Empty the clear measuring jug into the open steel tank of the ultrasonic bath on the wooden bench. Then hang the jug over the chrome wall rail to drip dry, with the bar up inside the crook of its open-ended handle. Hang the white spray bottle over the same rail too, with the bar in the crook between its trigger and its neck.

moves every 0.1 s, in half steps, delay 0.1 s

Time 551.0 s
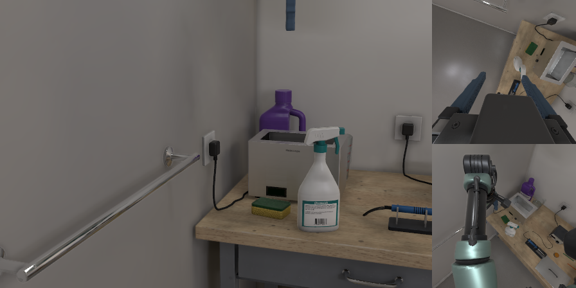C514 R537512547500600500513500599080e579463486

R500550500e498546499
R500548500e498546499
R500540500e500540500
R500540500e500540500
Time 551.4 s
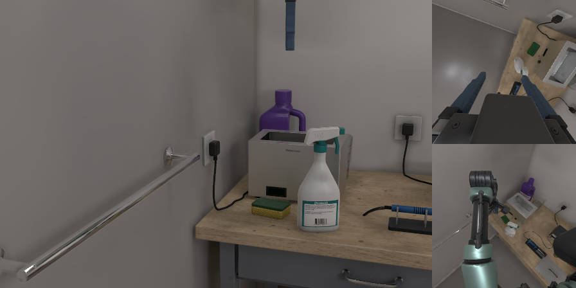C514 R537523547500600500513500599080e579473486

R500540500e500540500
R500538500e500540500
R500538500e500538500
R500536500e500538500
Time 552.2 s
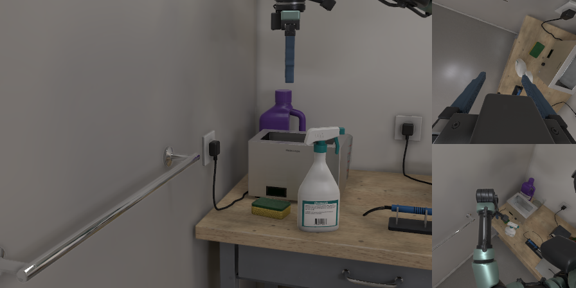C514 R537539547500600500513500599080e579490486

hold
hold
hold
hold
R510508517502508501500
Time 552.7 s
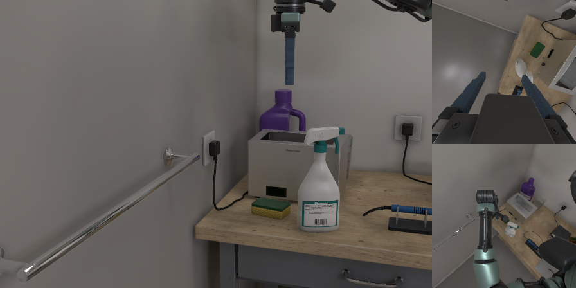C514 R537539547500600500513500599080e579490486

R522516538504518501500
R532524558504528501500
R539530571506534502464
R545532580506534502500e481514533
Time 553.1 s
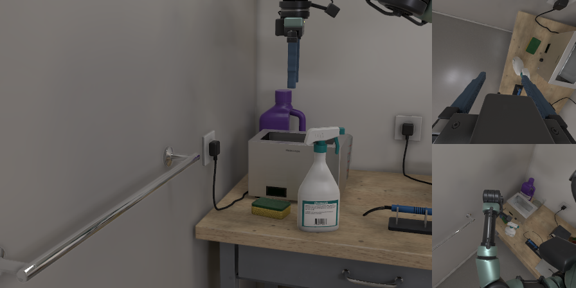C514 R542543557499600503529498596080e576493490

R547532584506534502500e482510539
R549532588508534503500
R549532588509534502500
R549532588508534503500
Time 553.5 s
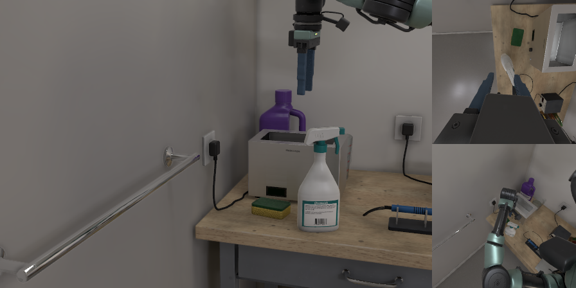C514 R552550575499600508552494585044e571497500

R549532588508532503500e483516560
R549532588508530503500e487514562
R550532587506530505500e489516569
R550532587506530505500e492518571
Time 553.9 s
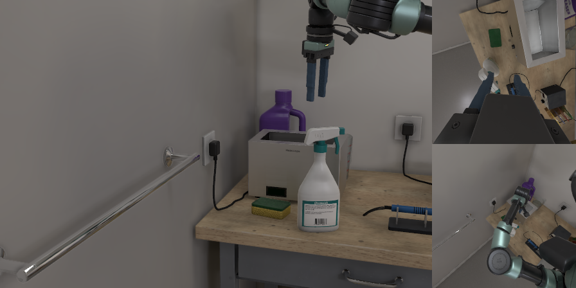C514 R563557595499599513572492569044e568501514

R549532588506530505500e497518572
R549532588506530505500e502516576
R550532587506528505500
R550532587506528505500
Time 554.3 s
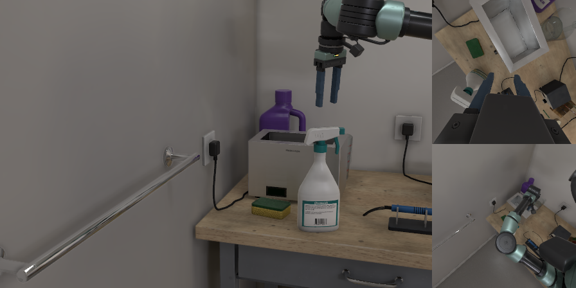C514 R574564614499598517586492551044e568504530

R550532587506528505500
R550534587506528505500e520520577
R552534585508528506500e524518572
R552534585508528506500e530522574
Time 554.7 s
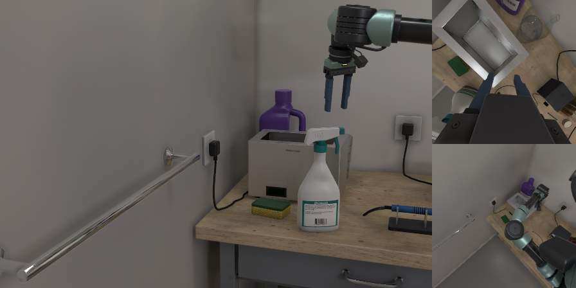C514 R585571634499598522595494531044e572509548

R552536585507528508500e535524570
R552538585507530508500e541524570
R550540584507530508500e545526568
R548542583508532509500e550528564
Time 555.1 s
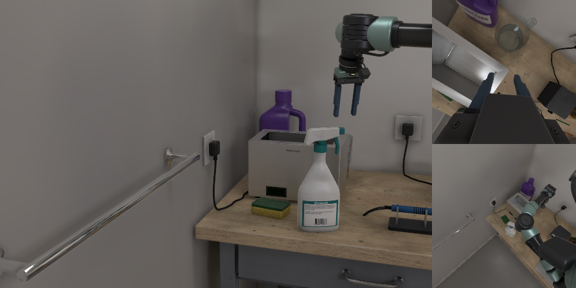C514 R597580652500597526600498509044e582515564

R546544579508532509500e553532559
R539546568508532509500e548530546
R530542557511532508500e540528537
R518534540510528507500e528522526
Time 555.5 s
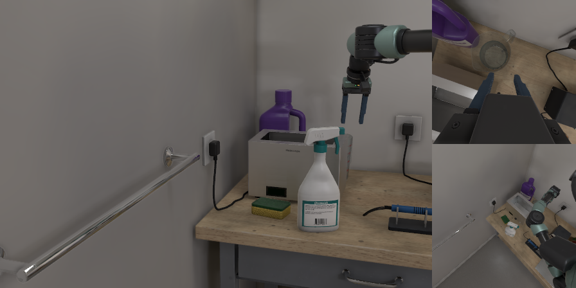C514 R606590668501595531599504484044e593521575

R509526524506520505500
R503514510503510502500
hold
hold
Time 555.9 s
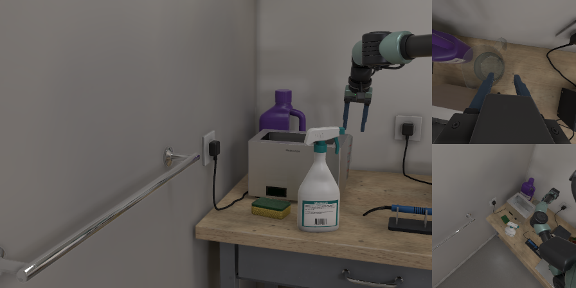C514 R608594673502594535596508472044e595524577

hold
hold
R499516504
R499534512502502501500
R500546517
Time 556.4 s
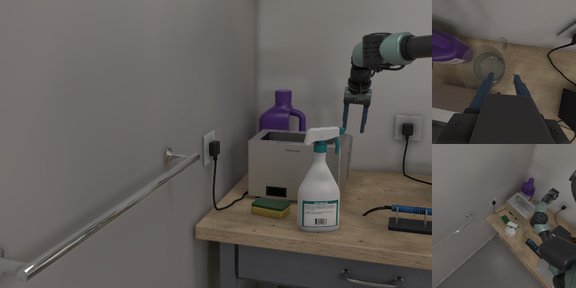C514 R608598674502594535595509472044e596526578

R500552520
R500550520
R500546517
R501542516
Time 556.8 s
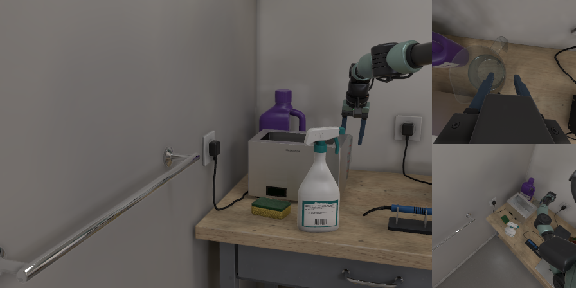C514 R608608678502594535595509471044e605532582

R502536514
R501528513
R500520507
R500510503499500502500
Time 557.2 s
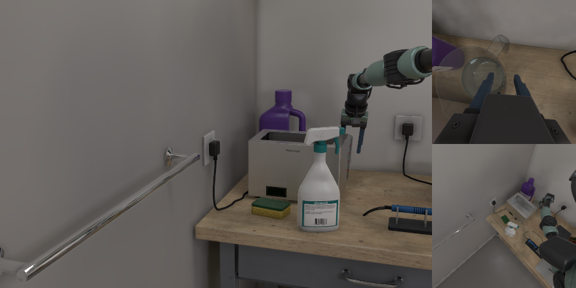C514 R608615681502594535595509471044e613536586

R500502503
hold
R500500500500500500460
R500500500500500500460
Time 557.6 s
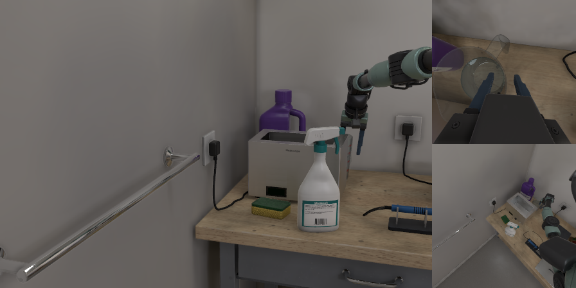C514 R608615681502594535595509471036e616536586

R498500499500500500464
hold
hold
hold
